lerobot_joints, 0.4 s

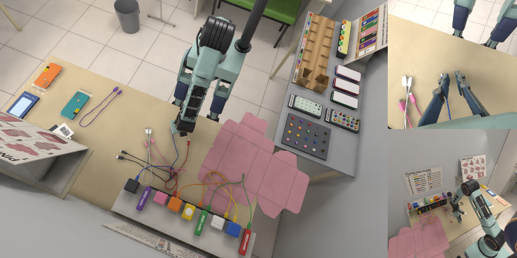R joints -9 44 -6 113 -10 41 156, 395 -31 39, -28 -20 -94, -58 82 0, 19. Torso joints 381. Base. Camera 819 102 1105, -38 -4 -92, -34 93 10
{"j1.pos": -8.7, "j2.pos": 44.4, "j3.pos": -6.5, "j4.pos": 112.6, "j5.pos": -9.7, "j6.pos": 40.7, "j7.pos": 156.3, "grip.pos": 14, "t1.pos": 380.9, "forward.pos": 0.0, "left.pos": 0.0, "turn_left.pos": 0.0}

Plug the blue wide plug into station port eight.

{"j1.pos": -7.3, "j2.pos": 45.3, "j3.pos": -6.9, "j4.pos": 111.0, "j5.pos": -9.9, "j6.pos": 41.1, "j7.pos": 154.5, "grip.pos": 14, "t1.pos": 380.9, "forward.pos": 0.0, "left.pos": -0.1, "turn_left.pos": 0.0}
